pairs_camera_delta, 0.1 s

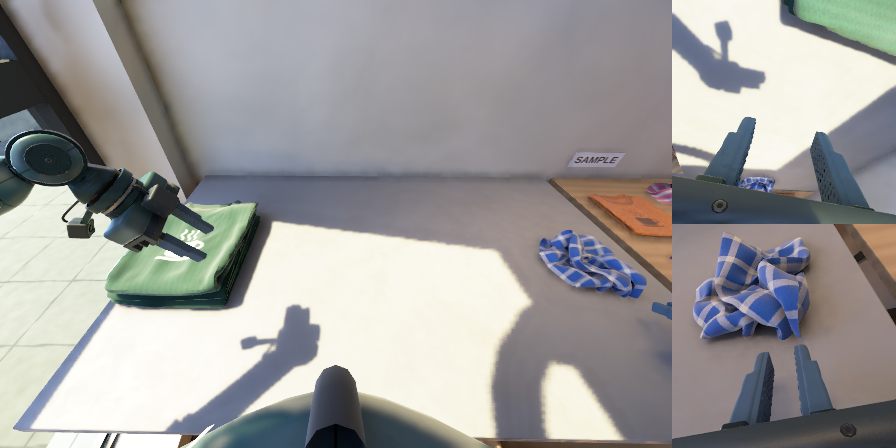R 693 177 535, 0 -14 99, 100 0 0, 20. L -237 29 450, 49 52 70, -10 -76 64, 50. Base. Head 0 41. Camera 1340, 0 -75 -66

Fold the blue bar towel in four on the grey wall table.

R: position x=+4 y=+0 z=+2 rotation rx=+0.5 ry=+0.3 rz=+0.4 | L: position x=+0 y=+0 z=+0 | base forward=+0 left=+0 turn_left=+0.0 | head pan=+0.0 tilt=+0.1
